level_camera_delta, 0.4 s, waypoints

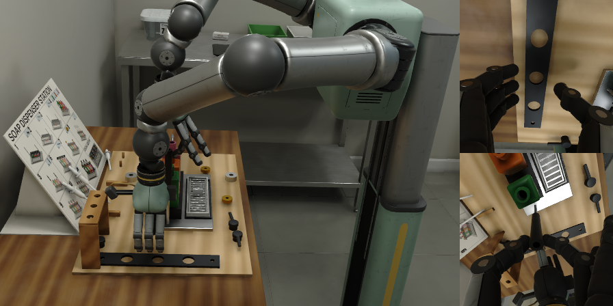R -114 541 1127, 1 100 -1, 96 -1 -29, 11, tips 0 -15 144, 23 89 140, 0 14 146, -23 84 143. L -136 688 982, 0 100 0, -3 0 100, 46, tips 0 33 145, 23 -31 146, 0 -31 147, -23 -31 147. Base. Camera 764, 3 43 90, 100 -6 0

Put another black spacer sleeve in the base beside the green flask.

R500569500500500500489t500511496i500499501m500483493r500505496 L500500500500500500501t500500500i500500500m500500500r500500500 B500500500
